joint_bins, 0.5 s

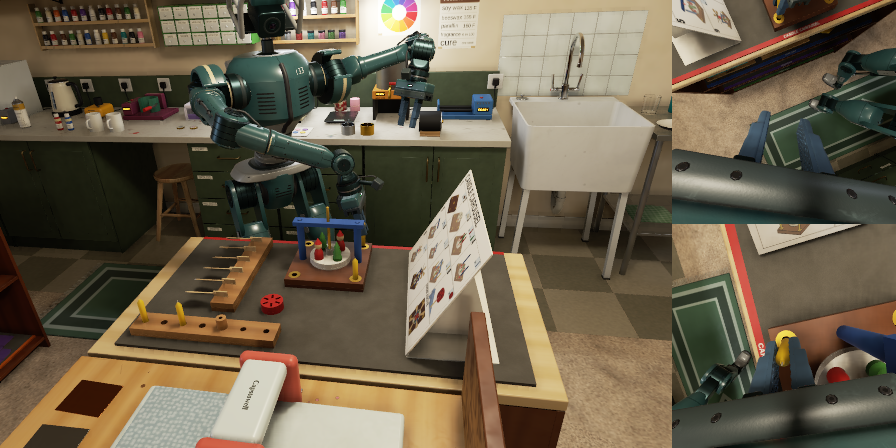R joints 87 9 -111 77 -94 55 21, 518 33 91, 17 20 -97, 76 -65 0, 13. L joints 132 71 -119 114 -63 80 -35, 401 272 330, 8 -31 -95, -97 -26 0, 32. Torso joints 449. Base. Camera 1513 -604 734, -77 43 -47, 50 86 -5

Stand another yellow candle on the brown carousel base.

121 125 126 121 125 123 126 21 128 128 128 128 128 128 128 75 128 128 128 128
